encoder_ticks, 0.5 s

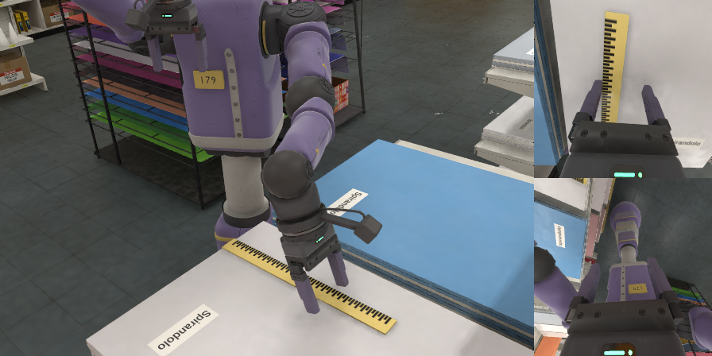R joints 131 17 -93 93 -51 97 -102, 278 4 313, 0 0 -100, 0 -100 0, 68. L joints 73 17 -43 28 27 -84 66, 510 274 68, 16 30 -94, 88 -48 0, 58. Torso joints 598. Camera 1073 358 584, -83 -23 -50, -23 97 -7
3536,2237,994,3108,1465,3147,886,68,2876,2237,1558,2372,2359,1095,2794,58,598

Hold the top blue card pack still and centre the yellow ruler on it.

3536,2238,994,3109,1465,3147,887,68,2771,2306,1572,2676,2366,943,2903,58,598
